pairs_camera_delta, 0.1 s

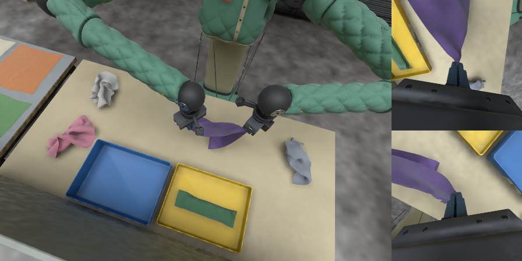R -23 -17 717, -4 40 92, -83 50 -25, 2. L 212 -3 693, -4 39 92, 69 -65 31, 2. Base. Camera 847, 4 -39 -92

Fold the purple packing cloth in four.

R: position x=-22 y=-15 z=-27 rotation rx=+0.0 ry=+0.8 rz=+1.8 grip=-2 | L: position x=-22 y=-6 z=-27 rotation rx=-0.1 ry=+1.7 rz=+4.1 grip=-2 | base forward=+0 left=+0 turn_left=+0.0
